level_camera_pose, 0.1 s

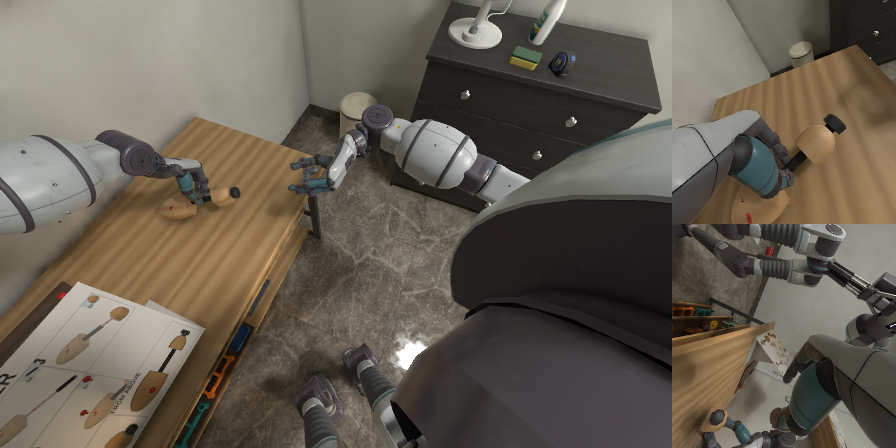R -106 553 426, -98 17 -1, 1 1 -100, 29, tips 21 24 153, 22 92 155, 9 55 93. L -425 678 443, 2 96 -29, -10 -28 -95, 7, tips 23 -44 153, 29 -74 156, 6 -69 152. Base. Camera 749, 0 89 46, 100 0 0
R474638356402517499501501400029t500500500i500500500m500500500 L394669361502596471490472405007t500500500i500500500m500500500 B500500500

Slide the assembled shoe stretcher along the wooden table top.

R483649354401510502502533406029 L395672361503596472490472405000t505464484i500530486m500506497
